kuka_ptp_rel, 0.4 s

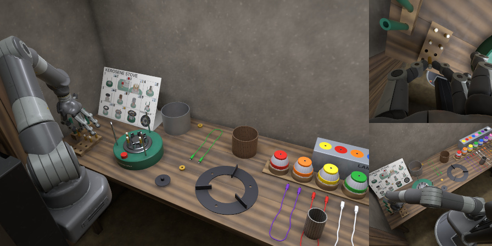R joints -62 48 -19 89 4 54 91, 474 455 932, 1 -1 -100, 34 -94 1, 7, tips 0 -18 176, 30 101 173, 0 12 178, -30 101 174. Torso joints 834. Base. Camera -260 -648 1764, 69 43 -58, 47 -88 -8

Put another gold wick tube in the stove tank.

PTP_REL {A1 4.61, A2 -10.69, A3 1.49, A4 7.02, A5 -6.44, A6 3.02, A7 -16.49}
GRIP(0.0)
SET_index({index_x 0.0, index_y -2.5, index_z 0.6})
SET_ring({ring_x 0.0, ring_y -4.3, ring_z 0.7})
